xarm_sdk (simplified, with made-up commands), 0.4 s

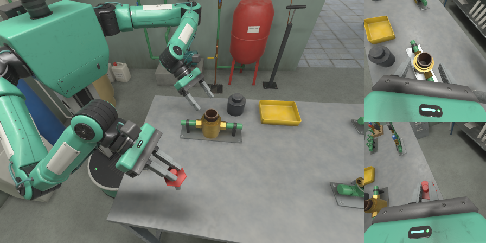R 774 -163 268, 75 20 -64, 25 -97 0, 17. L 656 169 176, 73 -7 -68, -10 -99 0, 76. Base. Camera 937 -292 673, -44 50 -75, 81 58 -9
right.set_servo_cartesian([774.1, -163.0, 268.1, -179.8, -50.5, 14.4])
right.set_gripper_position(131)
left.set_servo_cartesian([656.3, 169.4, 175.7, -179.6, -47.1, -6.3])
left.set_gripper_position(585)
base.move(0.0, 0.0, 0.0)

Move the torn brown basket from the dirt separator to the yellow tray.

right.set_servo_cartesian([774.1, -162.9, 268.8, -179.8, -50.5, 14.4])
right.set_gripper_position(69)
left.set_servo_cartesian([665.3, 168.8, 165.1, -179.6, -47.1, -6.3])
base.move(0.0, -0.1, 0.0)
